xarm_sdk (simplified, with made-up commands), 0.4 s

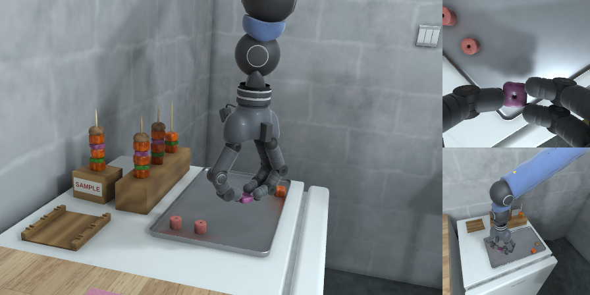R 641 -50 80, 0 0 -100, -76 -65 0, 18, tips 0 -23 159, 15 18 161, -15 18 160. Base. Camera 625 708 419, 8 -95 -31, -99 -11 6
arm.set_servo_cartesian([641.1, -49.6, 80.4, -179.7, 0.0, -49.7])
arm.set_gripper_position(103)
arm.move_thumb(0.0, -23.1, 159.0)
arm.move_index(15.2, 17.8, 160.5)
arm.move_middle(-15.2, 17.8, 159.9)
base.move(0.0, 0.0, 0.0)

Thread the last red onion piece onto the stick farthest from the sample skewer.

arm.set_servo_cartesian([683.8, -108.8, 147.5, -180.0, -0.1, -46.4])
arm.set_gripper_position(20)
arm.move_thumb(0.0, -17.1, 156.0)
arm.move_index(15.2, 11.8, 158.5)
arm.move_middle(-15.2, 13.8, 159.0)
base.move(0.0, 0.1, 0.0)
